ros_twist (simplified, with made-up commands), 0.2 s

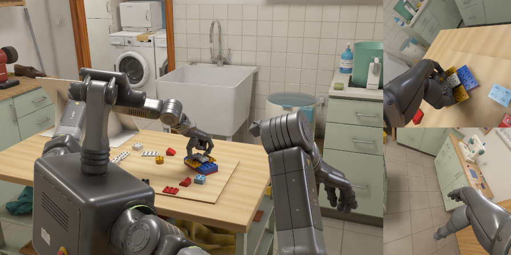R 330 -407 232, 0 0 -100, 98 -20 0, 96, tips 15 -12 123, 21 106 124, 4 106 125, -13 107 122, -28 104 102. L 581 225 46, -1 -1 -100, -99 11 0, 16, tips 17 -25 107, 17 -67 108, 6 -45 63, -10 -42 56, -22 -42 51. Base. Camera -296 -776 687, 60 71 -36, 76 -65 -3

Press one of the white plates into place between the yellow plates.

right_twist: {linear: {x: 0.000, y: 0.000, z: 0.000}, angular: {x: 0.00, y: 0.00, z: 0.00}}
right_gripper: {position: 0.096}
right_thumb: {thumb_x: 0.000, thumb_y: 0.000, thumb_z: 0.000}
right_index: {index_x: 0.000, index_y: 0.000, index_z: 0.000}
right_middle: {middle_x: 0.000, middle_y: 0.000, middle_z: 0.000}
right_ring: {ring_x: 0.000, ring_y: 0.000, ring_z: 0.000}
right_little: {little_x: 0.000, little_y: 0.000, little_z: 0.000}
left_twist: {linear: {x: -0.004, y: -0.002, z: -0.015}, angular: {x: -0.06, y: 0.00, z: 0.00}}
left_gripper: {position: 0.001}
left_thumb: {thumb_x: 0.000, thumb_y: 0.000, thumb_z: 0.000}
left_index: {index_x: 0.000, index_y: 0.000, index_z: 0.000}
left_middle: {middle_x: 0.000, middle_y: 0.000, middle_z: 0.000}
left_ring: {ring_x: 0.000, ring_y: 0.000, ring_z: 0.000}
left_little: {little_x: 0.000, little_y: 0.000, little_z: 0.000}
cmd_vel: {linear: {x: 0.000, y: 0.000}, angular: {z: 0.00}}
